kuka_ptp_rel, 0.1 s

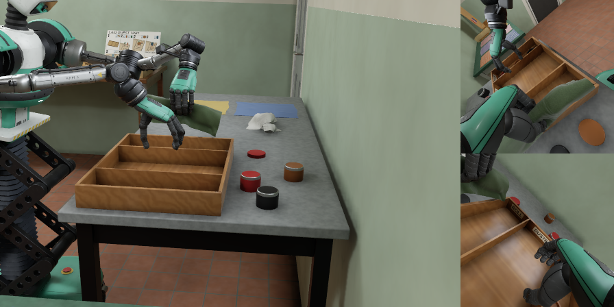R joints 89 70 -78 105 76 -57 23, 563 -270 952, 0 6 -100, 96 27 1, 60, tips 15 9 124, 21 84 125, 4 84 125, -13 85 121, -28 87 110. L joints 82 8 -50 59 82 -97 -49, 560 -12 979, -7 13 -99, 10 99 12, 0, tips 17 -34 124, 22 -50 126, 4 -47 124, -13 -47 122, -28 -51 109. Torso joints 226. Base. Camera 824 -1445 1325, -6 95 -32, 100 7 3

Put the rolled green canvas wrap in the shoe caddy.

R: PTP_REL {A1 0.05, A2 0.04, A3 0.01, A4 0.19, A5 -0.10, A6 -0.08, A7 0.16}
L: PTP_REL {A1 -0.09, A2 0.18, A3 0.05, A4 0.35, A5 0.04, A6 -0.03, A7 0.12}
SET_base({forward 0.2, left -2.3, turn_left 0.01})
